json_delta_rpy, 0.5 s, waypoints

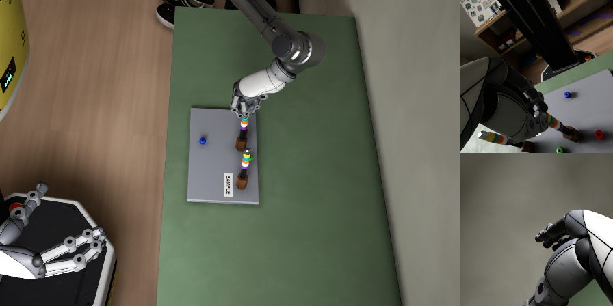R 362 -420 557, 54 84 7, 84 -54 -4, 104, tips 9 -10 133, 25 112 135, 7 113 135, -11 113 131. L 620 158 164, 1 -1 -100, 93 36 0, 3, tips 17 -41 134, 26 -63 135, 6 -59 135, -11 -46 61. Base. Camera 585 -930 1444, 0 60 -80, 99 11 9

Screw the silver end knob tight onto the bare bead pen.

{"right": {"position": {"x": -0.8, "y": 1.5, "z": 0.8}, "rotation": {"roll": -0.1, "pitch": -0.1, "yaw": 0.1}}, "left": {"position": {"x": -0.6, "y": 0.7, "z": 0.4}, "rotation": {"roll": 0.7, "pitch": 0.2, "yaw": -2.5}, "grip": 0.06, "thumb": {"thumb_x": 0.1, "thumb_y": 1.4, "thumb_z": 0.0}, "index": {"index_x": 0.1, "index_y": -1.7, "index_z": 0.4}, "middle": {"middle_x": -0.1, "middle_y": -1.8, "middle_z": 0.1}, "ring": {"ring_x": 0.0, "ring_y": 0.0, "ring_z": 0.1}}, "base": {"forward": 0.1, "left": -0.2, "turn_left": 0.0}}
